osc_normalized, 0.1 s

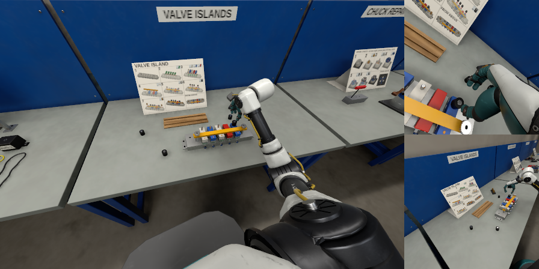R 514 -415 124, 1 0 -100, 97 -23 1, 41, tips 15 18 124, 24 74 125, 6 75 125, -10 40 63, -21 39 58. Base. Head -23 46. Camera 86 -37 571, 61 -27 -74, -39 -92 1

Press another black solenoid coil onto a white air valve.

[0.145, -0.063, -0.008, -0.002, -0.009, -0.115, 0.15, 0.000, 0.000, 0.000, 0.000, 0.000, 0.000, 0.000, 0.000, 0.000, 0.000, 0.000, 0.000, 0.000, 0.000, 0.000, 0.000, 0.000, 0.000, 0.000, 0.000]
